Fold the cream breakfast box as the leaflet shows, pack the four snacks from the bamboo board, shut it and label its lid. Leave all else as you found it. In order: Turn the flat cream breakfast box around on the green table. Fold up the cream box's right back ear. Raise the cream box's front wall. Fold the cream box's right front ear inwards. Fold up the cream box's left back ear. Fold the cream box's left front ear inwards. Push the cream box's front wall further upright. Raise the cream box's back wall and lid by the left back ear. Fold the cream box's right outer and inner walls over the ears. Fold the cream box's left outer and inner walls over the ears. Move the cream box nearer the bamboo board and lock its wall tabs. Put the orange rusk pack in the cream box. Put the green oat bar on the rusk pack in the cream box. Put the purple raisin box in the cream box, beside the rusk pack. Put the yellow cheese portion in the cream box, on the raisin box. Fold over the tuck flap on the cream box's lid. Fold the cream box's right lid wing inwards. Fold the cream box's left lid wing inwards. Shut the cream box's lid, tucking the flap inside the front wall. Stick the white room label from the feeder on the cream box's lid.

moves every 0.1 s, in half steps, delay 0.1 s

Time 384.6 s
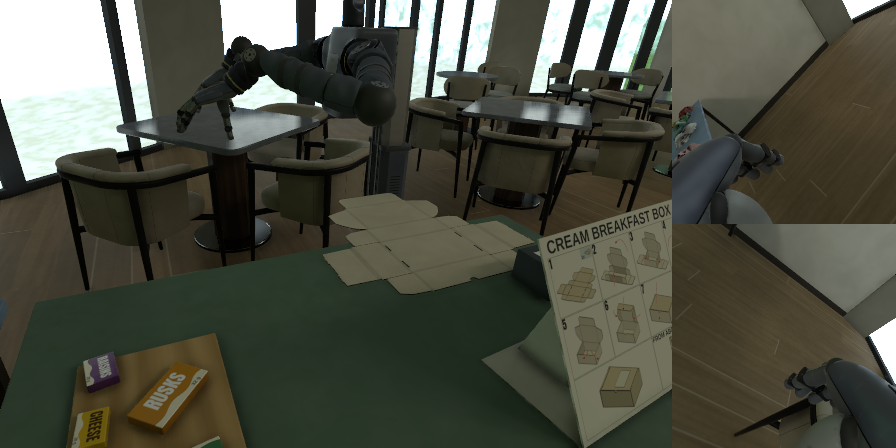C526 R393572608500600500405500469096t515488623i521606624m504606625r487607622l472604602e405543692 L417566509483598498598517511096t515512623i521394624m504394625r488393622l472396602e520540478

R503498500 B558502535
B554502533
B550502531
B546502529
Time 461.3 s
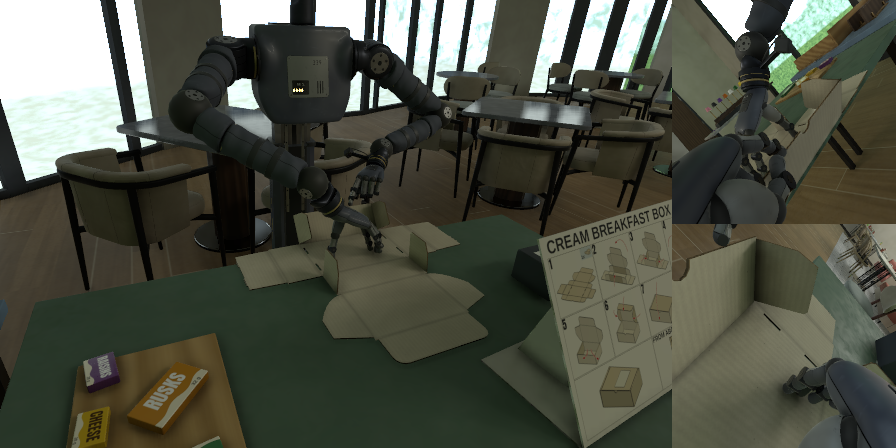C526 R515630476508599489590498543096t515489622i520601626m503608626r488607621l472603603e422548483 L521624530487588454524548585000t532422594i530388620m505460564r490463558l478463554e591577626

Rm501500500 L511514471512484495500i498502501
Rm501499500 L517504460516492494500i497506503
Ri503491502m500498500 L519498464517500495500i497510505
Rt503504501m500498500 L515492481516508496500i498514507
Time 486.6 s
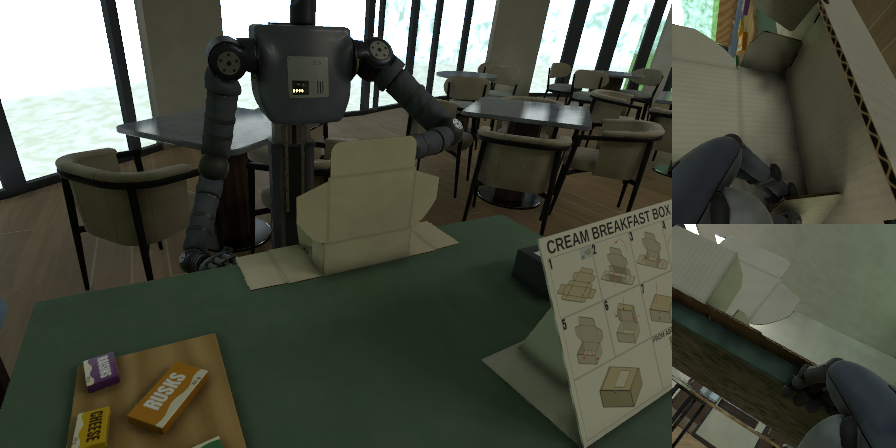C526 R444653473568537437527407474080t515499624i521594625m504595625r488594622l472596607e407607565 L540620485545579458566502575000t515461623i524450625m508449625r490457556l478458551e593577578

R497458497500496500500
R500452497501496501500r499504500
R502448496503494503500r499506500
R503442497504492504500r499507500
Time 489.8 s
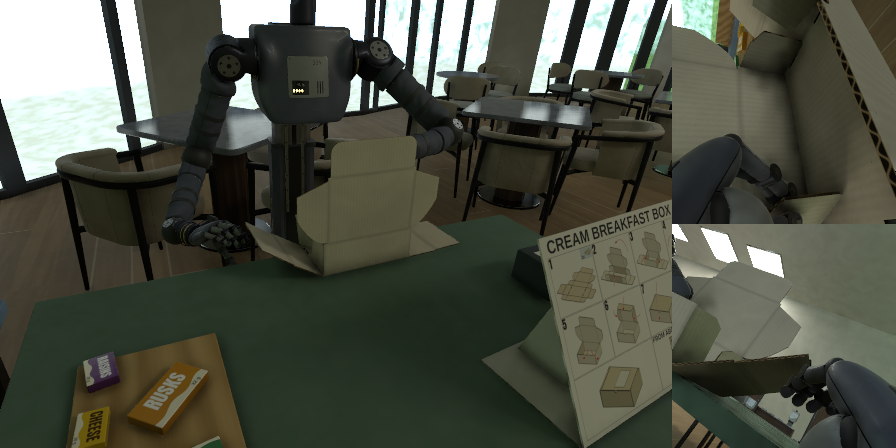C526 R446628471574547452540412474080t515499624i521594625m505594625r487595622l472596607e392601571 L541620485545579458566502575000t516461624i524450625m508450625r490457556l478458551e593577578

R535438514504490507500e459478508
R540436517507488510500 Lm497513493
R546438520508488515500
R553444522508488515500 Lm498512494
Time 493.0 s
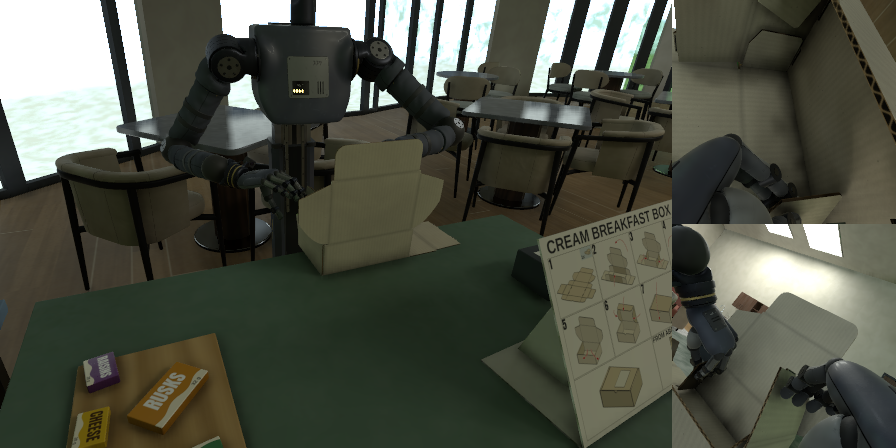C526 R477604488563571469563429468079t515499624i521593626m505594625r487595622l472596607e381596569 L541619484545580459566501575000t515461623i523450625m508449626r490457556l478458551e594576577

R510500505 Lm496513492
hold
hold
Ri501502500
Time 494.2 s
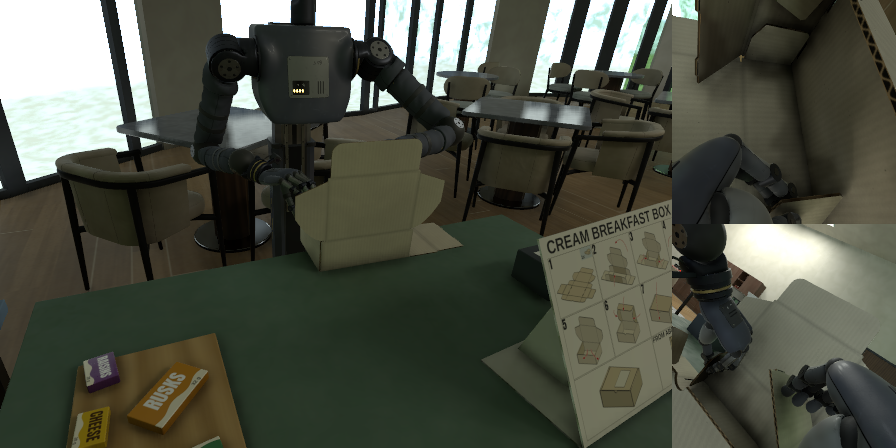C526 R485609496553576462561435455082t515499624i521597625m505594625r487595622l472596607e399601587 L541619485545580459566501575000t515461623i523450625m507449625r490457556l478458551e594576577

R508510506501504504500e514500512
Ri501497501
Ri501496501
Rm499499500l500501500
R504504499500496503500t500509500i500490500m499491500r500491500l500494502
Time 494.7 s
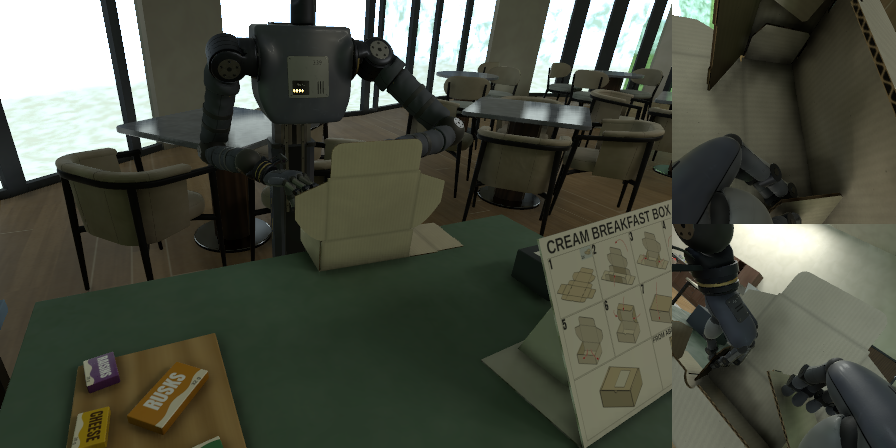C526 R486610497551577461561436454081t515499624i521596625m505594625r487595622l472596607e400601589 L541619485545580459566501575000t515461623i523450625m507449625r490457556l478458551e594576577

R507508499500492506500t500512500i500488500m500488500r500489500l500490503e490504477
R511510498498490510500t500501500i500488500m500494500r500490500l500493502e483506467
R512508495499490511500t500495500i500495500m500496500l500498500e483506461
R510506493499490511500i500495500m500498500r500498500
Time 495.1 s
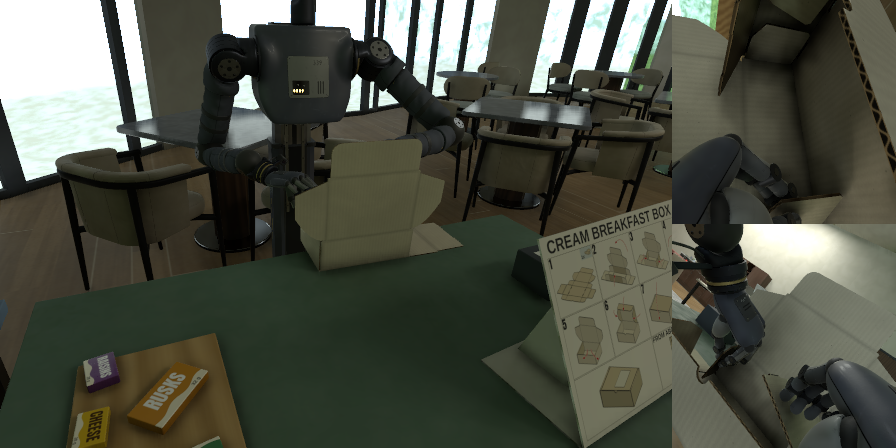C526 R488611497550579463566438458067t515505625i521588625m504585625r488584622l473584611e398602582 L541619485545580459566501575000t515461623i523450625m507449625r490457556l478458551e594576577

R508506490499490514500t500502500i500499500m500499500l499501498
R509508489501490518500t501520499i500492500m500496499
R510512488502492523500t502536496i500484499m500493498r500497500l499499498
R512514489503496524500t502544492i500479498m500490498
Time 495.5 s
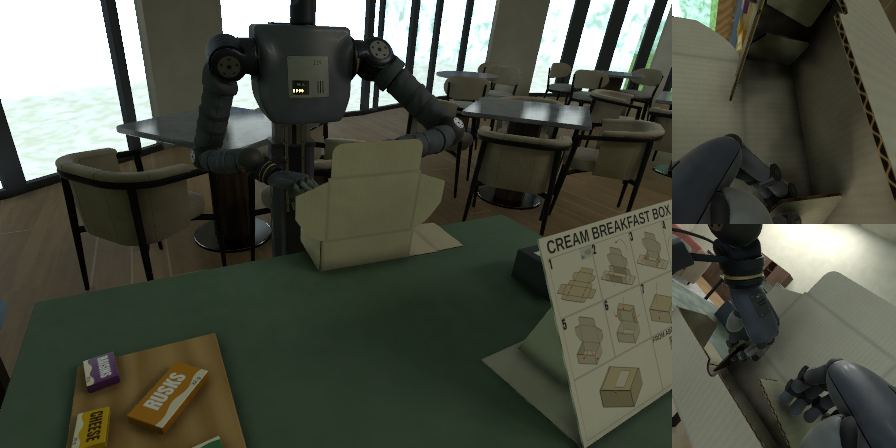C526 R489612495543584466575446463064t516505624i520585625m504583625r488583622l473584609e399604575 L541619485545580459566501575000t515461623i523450625m507449625r490457556l478458551e594576577

R512516492506498527500t501530494i500484498l500499500e535516470
R509518495506500530500i500486498m500489500r500492500l500492500e526512463
R507520493506504530500t498498501i500496500m500494501r500489500l500490500e518508457 Lt508466482i493523487
R505524493504506529500t498488503i500502501m500498501r500491500e508504458
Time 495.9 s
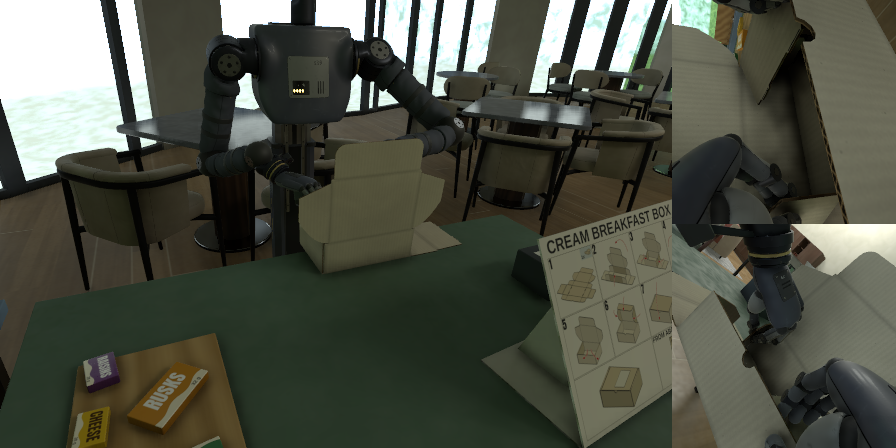C526 R490616494526592470585464462015t518539620i520565623m504572624r488577622l472578609e405606568 L542619485545580460566501575000t515461623i523450625m507449625r490457556l478458551e594576577

R499526493503506524500t497483504i500509502m500501501e509504468
R497520494502504517500t498486503
Rt499490502i501506501m500505501r500504500l500505500
R499504499t500487501i501511500m500511500r500508500l500511500
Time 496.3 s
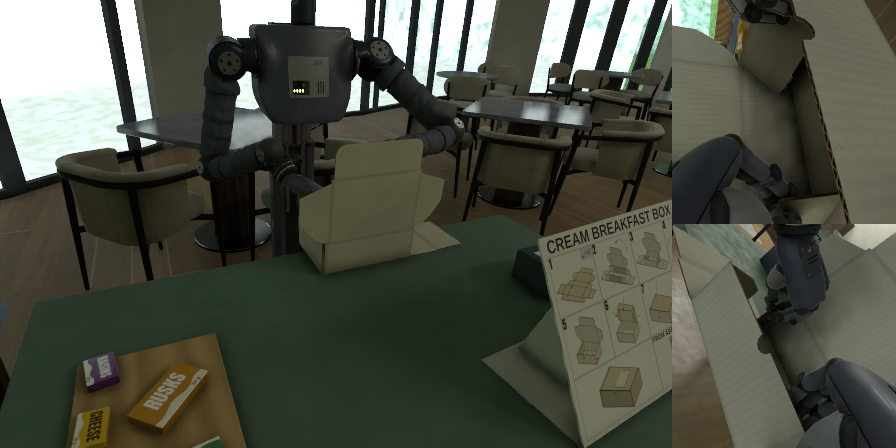C526 R490620493511595471588477458034t515523624i520572625m504572625r488572622l472573609e407607564 L541619485545580460566501575000t515461624i524450625m507449625r490457556l478458551e594576577

Rt500490500r500510500
Rr500512499l500507500
Rr500509499
Rr500506499 L500500500500500500500
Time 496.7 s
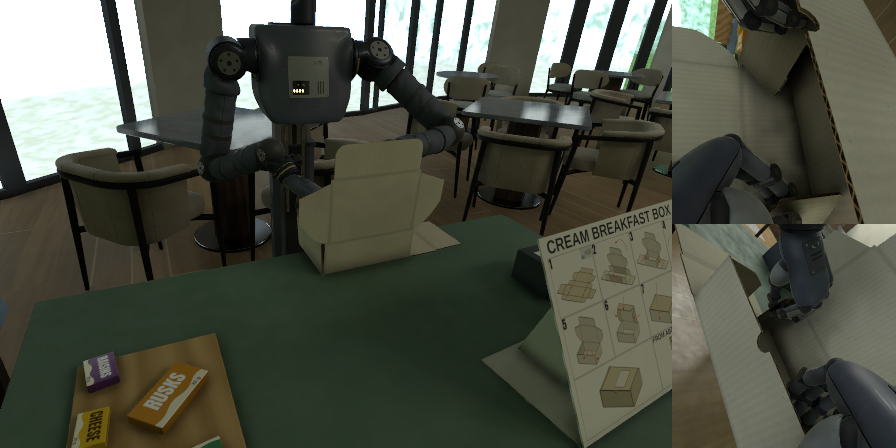C526 R490620493511595471588477458055t515512624i521582625m504582625r488585621l472584609e407607564 L541619485545580460566501575000t515461624i524450625m507449625r490457556l478458551e594576577

Rr500498500
R500500500r500495501
Rm501500501
hold
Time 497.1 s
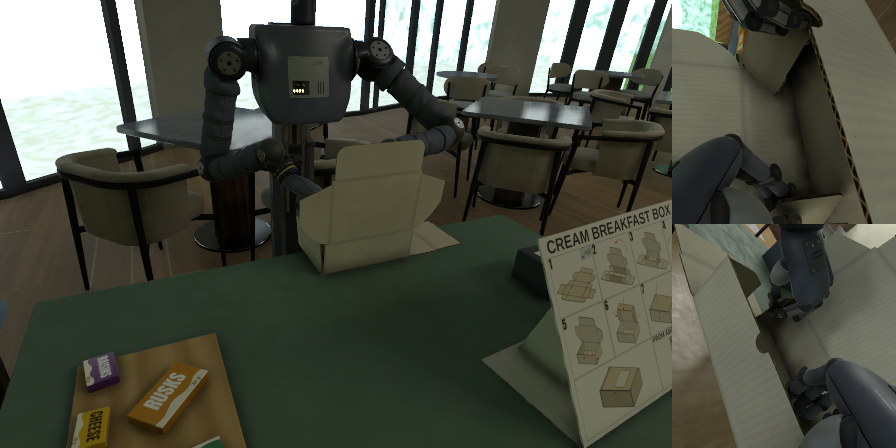C526 R490620493511595471588477458056t515512624i521583625m504583625r488584621l472585609e407607564 L541619485545580459566502575000t515461623i524450625m507449625r490457556l478458551e594576577

hold
R500502500
R500504500
Rr500499500
hold
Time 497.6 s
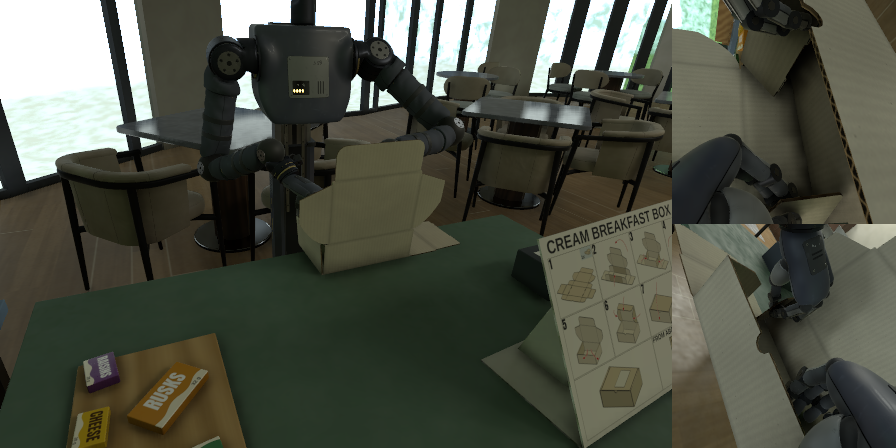C526 R490620493511595471588477458056t515512624i521583625m505583626r488584622l472585609e407607564 L541619485545580459566501575000t515461623i524450625m507449625r490457556l478458551e594576577

Rm499499499r500498500
hold
R497500497500496503500 L500504500t508467483i493522488m498514492
R489498494498484507500r500498499 L500506500
R483498491498474510500 L500510500
R481496491498472510500 L499512499
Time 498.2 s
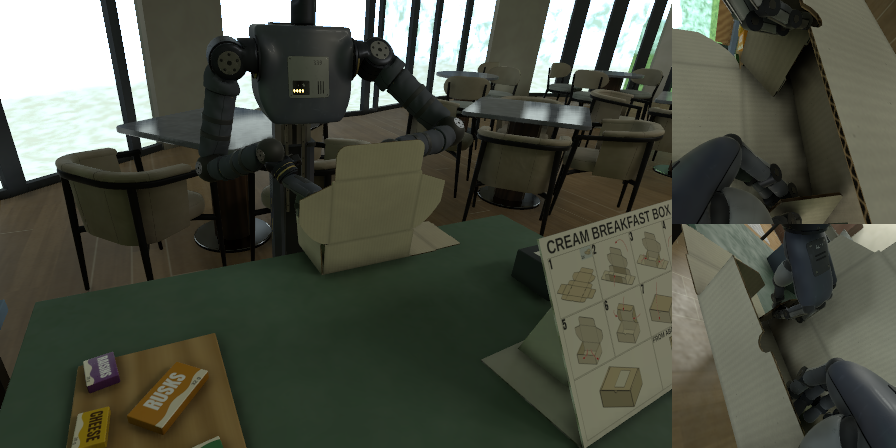C526 R489620493510595470592480466056t515512624i521583625m504583625r488583621l472585609e402606558 L541619485544580459566502575000t515461623i524450625m506449625r490457556l478458551e593576577

R482496489498470507500r499499500 L501514499
R484496488498470507500m500497500
R487498485500470506500r500500501 L504512499i493523487m499512493
R491500484501468504500r500501501
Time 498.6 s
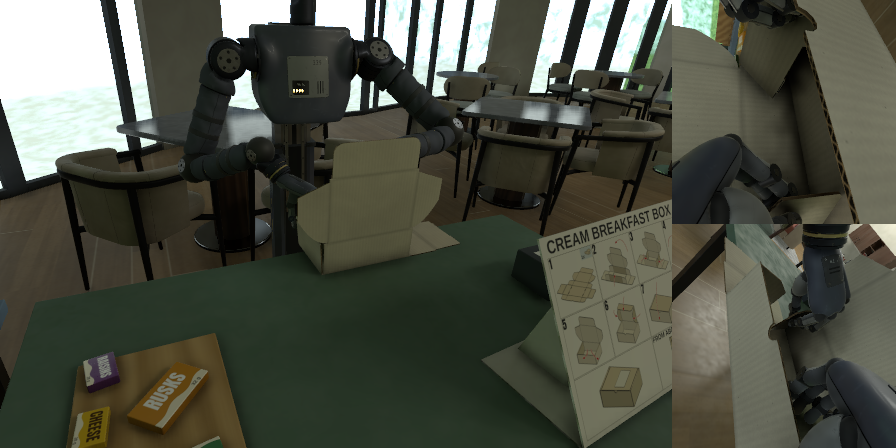C526 R485618491511595471598484487057t515512624i521583625m504584625r487582621l472585609e394601547 L541620485545580459566502575000t515461623i524450625m506449625r490457556l478458551e593577578

R494502481500468503500m500495500 Lm498513492
R495502480500468503500 Lm496515491
R499502482501474501500
R499502487501486501500m500496500
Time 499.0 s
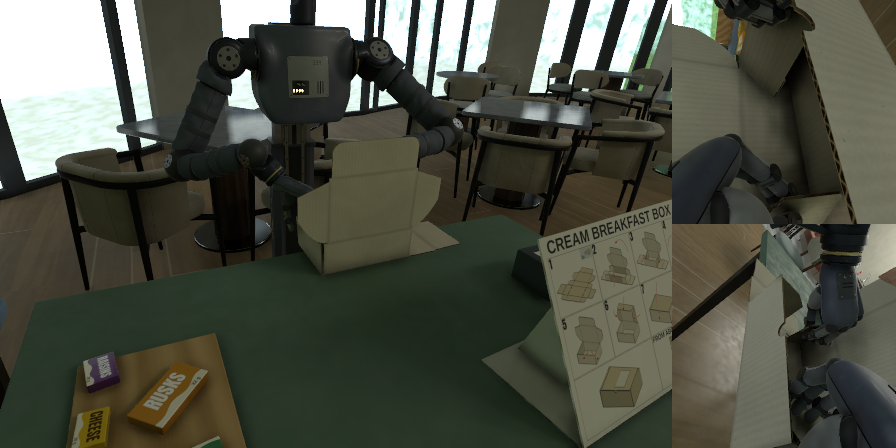C526 R484618488516595474599486510056t515512624i521583625m504583625r487583622l472585609e391597536 L541620485545579459566502575000t515461624i524450625m507449625r490457556l478458551e593577578

R500502494 Lm498513492
hold
hold
hold
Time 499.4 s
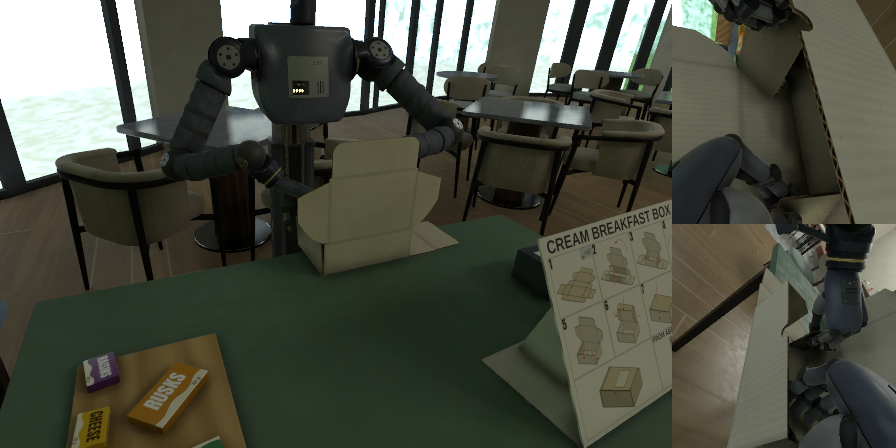C526 R484618487517595475598487514056t515512624i521583625m504582625r487583622l472585609e391596535 L541620485545579459566502575000t515461624i524450625m508449625r490457556l478458551e593577578

R506504486504488504500t500505500i500495500m500499500r500495500l500494500e515498475 Lm497514491
R511504476510476508500e526490449
R513506472511472509500t500505500i500495500r500495500l500494500e531486442
R511508474511474509500t500504500i499501500r500495500l500496500 Lm498513492
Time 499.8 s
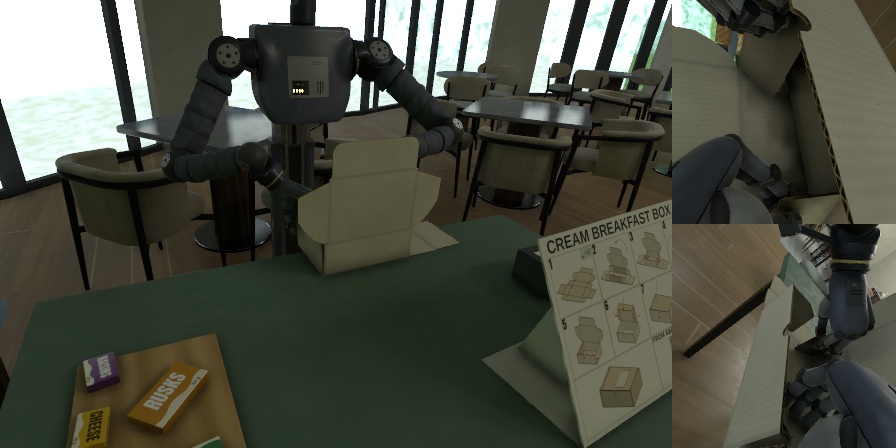C526 R486619484515597482596490527049t515516624i522580625m504581625r487578622l472579609e395595527 L541620485545579459566502575000t515461624i524450625m506449625r490457556l478458551e593577578

R511510479510478508500t500504500m500501500
R508512482507484507500t500499500i499500500m500499500
R502518487502492509500t500505500i500494500m500498500
R499520490501496510500
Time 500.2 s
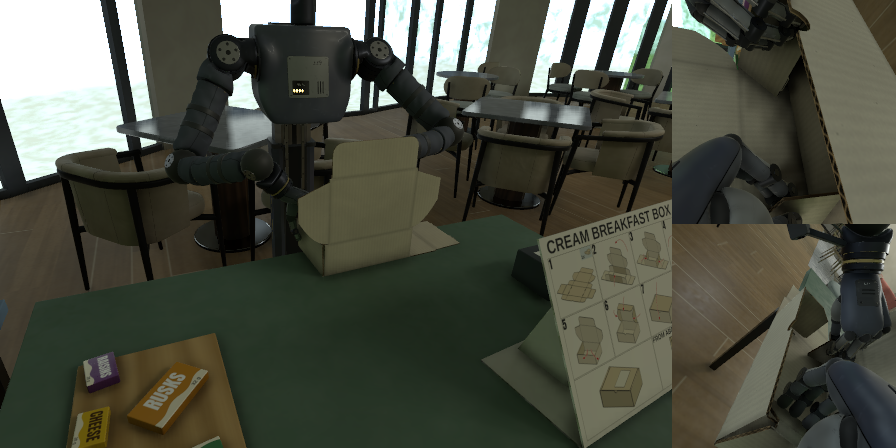C526 R487622481512599489592494538047t515518624i521580625m504580625r487575622l472576609e400593520 L541620485545579459566502575000t515461624i524450625m508449625r490457556l478458551e593577578

R499522493498500510500t500506500m500497500r500498499l500499500
R497522494497502508500t500505499i500495499m500496499l500497500
R497516497t500504499i500495499m500496499
R499508499500500503500t500504499i500495500m500497500l500497500
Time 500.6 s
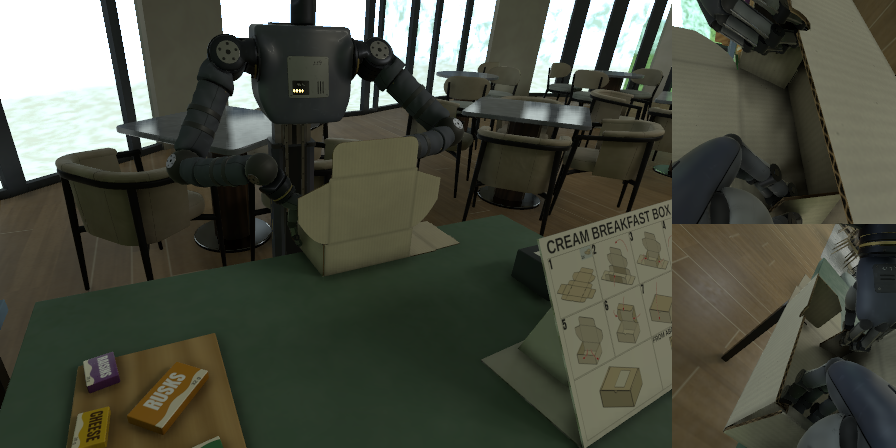C526 R486625480506599487593499538035t516525624i521574625m504576625r487573621l472574609e401593519 L541620485545579459566502575000t515461624i524450625m508449625r490457556l478458551e593577578

Rm500498500
Rm500498500l500498500
Rt499493501i500501500m500499500r500501501l500503500
Rt501504501i500500501m500493500r500492501 Li493522488m497514492
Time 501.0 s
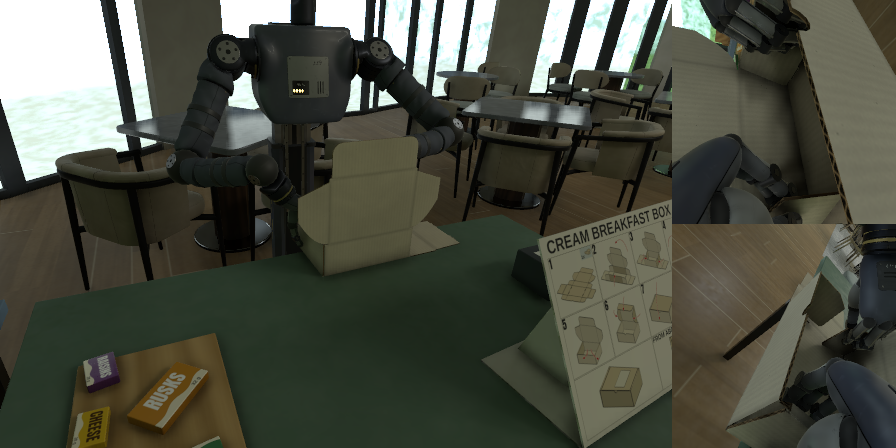C526 R486626480506599487592500538032t515526623i521573625m504574625r487573621l472573609e401593519 L541620485545579459566502575000t515461624i524450625m508449625r490457556l478458551e593577578

Rt502518499m499491501r499488499
Ri501493501m500485494r500485495
Rt503522496i501484496m500485494r500485495
Rt503527492i500484496m501485493r501485494
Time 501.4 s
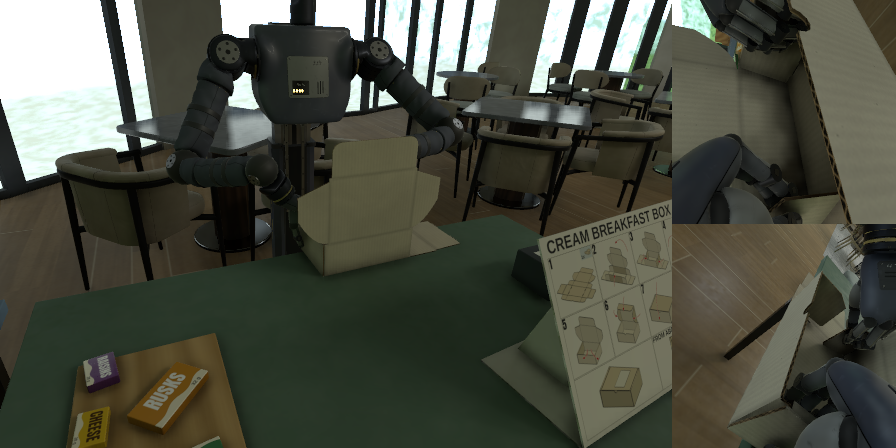C526 R486626480505599487592500538019t516532625i522567626m503565623r486564620l472575609e401593519 L541620485545579459566502575000t516461624i524450625m507449625r490457556l478458551e593577578

Rt503530489i499485495m501486493r502486494
Rt502530489i499485494m501486493r502487494
Rt501530488i499486494m501487492
Rt500530487i499486493m501487492
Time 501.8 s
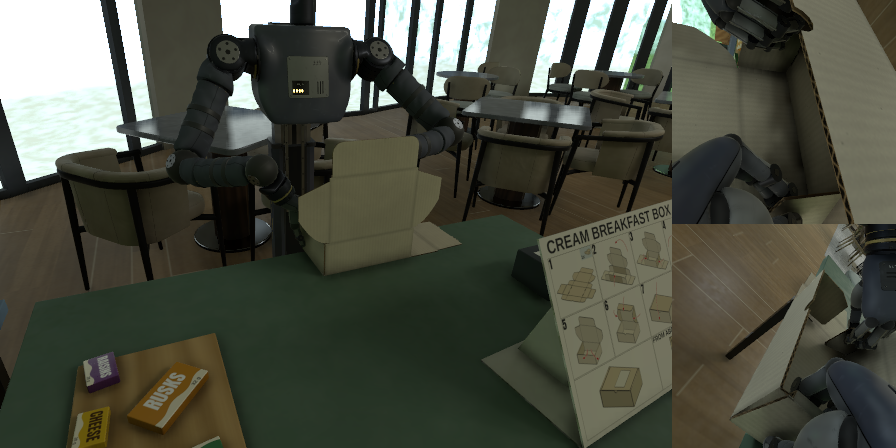C526 R486626480505599487592500539004t517538625i522556622m504557620r486557618l471575609e401592519 L542620484545579459566502575000t515461624i524450625m507450625r490457556l478458551e593577578

hold
hold
R503506497
R503512497
R501520499
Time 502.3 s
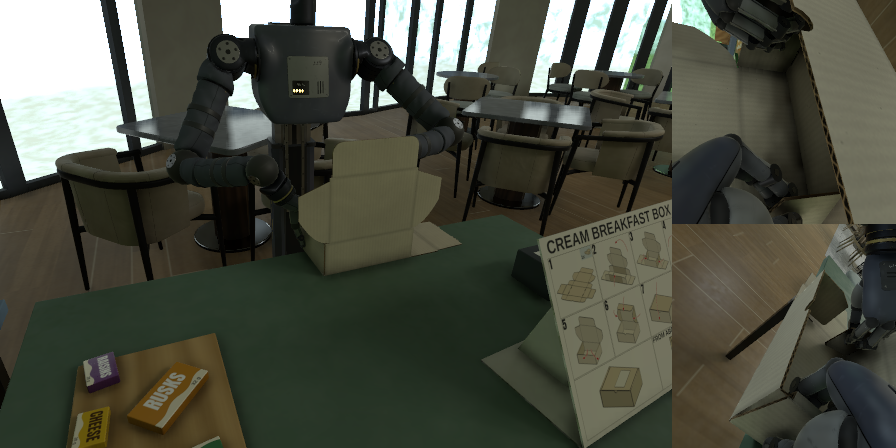C526 R486626480505599487592500539003t517537625i522556622m504556620r486556618l471575609e401592519 L542620485545579459566502575000t515461624i524450625m507449625r490457556l478458551e593577578

R501526499
R500532497
R500536497 L497508500
hold
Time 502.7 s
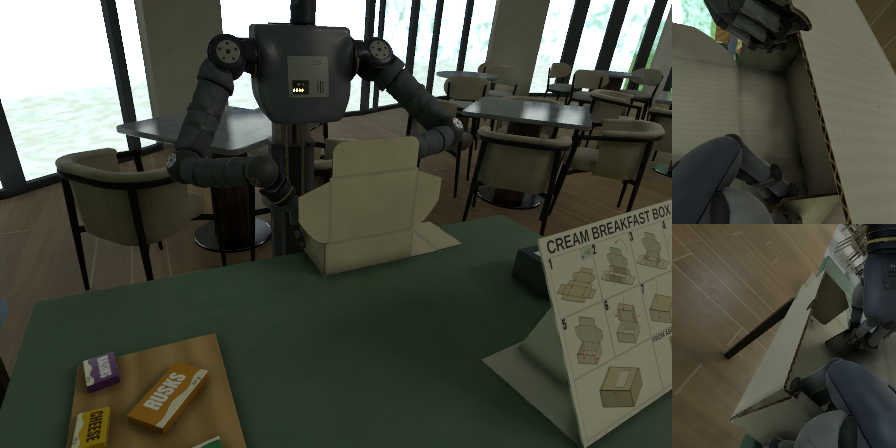C526 R486627480506599486592500539003t516536625i522554621m504555618r486555617l471575609e401593520 L542620485545579459566502575000t515461624i524450625m507449625r490457556l478458551e593577578

hold
hold
Rt500517495i499495498m501495498r501497499
Rt500501500i500500501m500500501r500500501l499500500
R497532497t500499500i500502501m500502501r500502500l500502500
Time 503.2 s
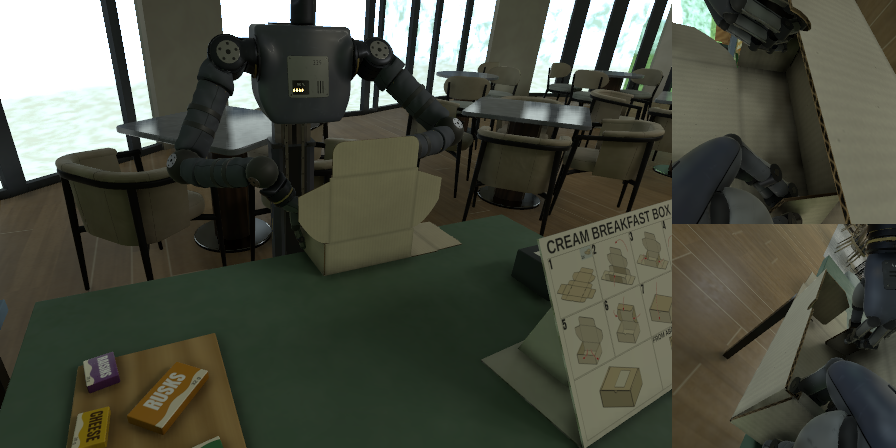C526 R486628480506599486592500539005t515535626i522554621m504555618r487555617l471576609e401593520 L542620485545579459566502575000t515461624i524450625m507449625r490457556l478458551e593577578

Rt501498499i501503500m499503500r499503500l500503500
Rt501497499i500504500m500504500r499504500l501505500
Rt501490499i500510501m499510502r500507502
Rt500487499i500515503m500514505r500510503
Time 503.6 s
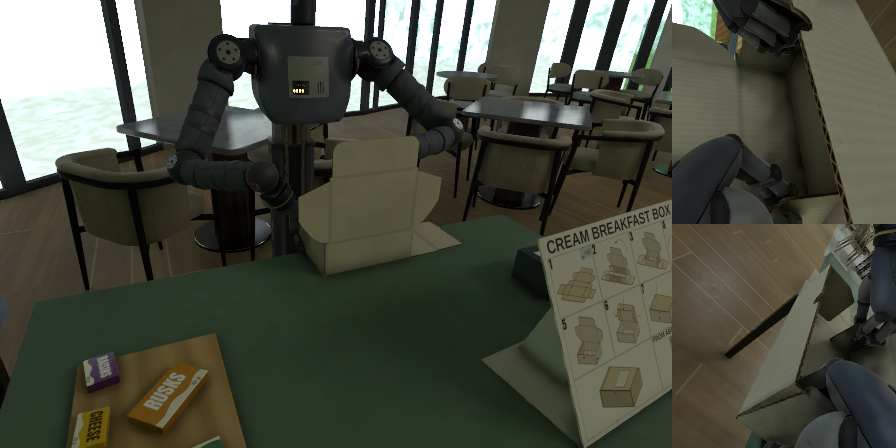C526 R486630480505599487592500538011t515534624i522559621m504560619r486560617l471580609e401593520 L542620485545579459566502575000t515461624i524450625m507449625r490457556l478458551e593577578

Rt500486500i500515504m500511506l501498500
Rt500488500i499516504m501504504r501504502l501496500
Rt500495500i499518505m501498502r501501502l501495500
Rt500502501i498521505r501501502l501494500
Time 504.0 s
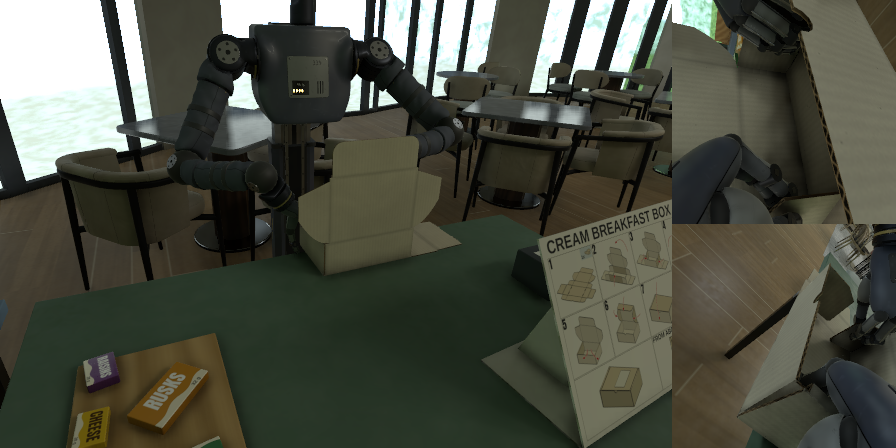C526 R486629480506599487592499538032t515520624i521564622m504570625r487567621l472577609e401593520 L542620485545579459566502575000t515461624i524450625m507450625r490457556l478458551e593577578

Rt500505501i499522504l501494500
Rt500505500i499522503
Ri500522502
Ri500521502l500499500
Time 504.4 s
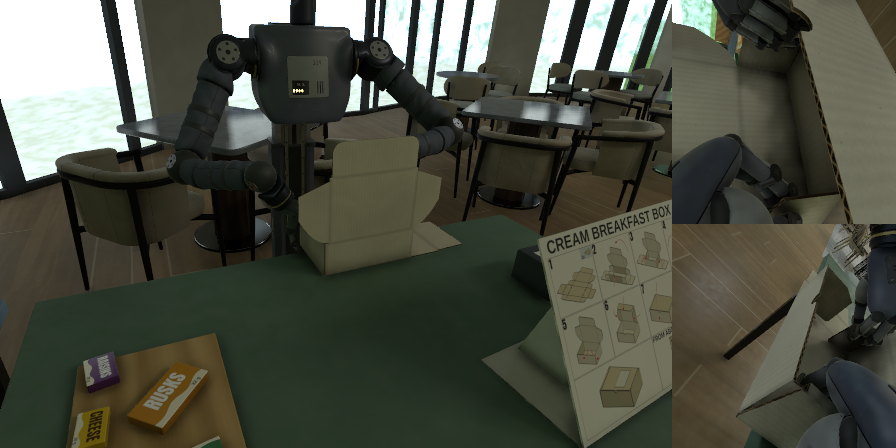C526 R486629479506599487592499538030t515525624i520571625m504568625r487568622l473571609e401593520 L542620485545579459566502575000t515461624i524450625m507450625r490457556l478458551e593577578

R503514500i501521501
R503512500
R503506500
R501498501499500501500i502511499
